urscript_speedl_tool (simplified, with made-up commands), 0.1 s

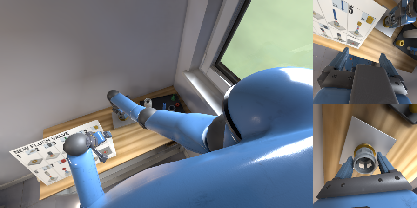R -257 827 458, 0 100 0, 81 0 -59, 69. L -285 640 196, -8 94 34, 81 -14 57, 94. Base. Camera 899, 0 83 55, 100 0 0

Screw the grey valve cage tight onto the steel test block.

right: speedl(in_tool([0.000, 0.000, 0.000, 0.00, 0.00, 0.00]), a=5)
right: rq_move(114)
left: speedl(in_tool([0.000, 0.000, 0.000, 0.00, 0.00, 0.00]), a=5)
left: rq_move(0)
set_base([0.000, 0.000, 0.00])
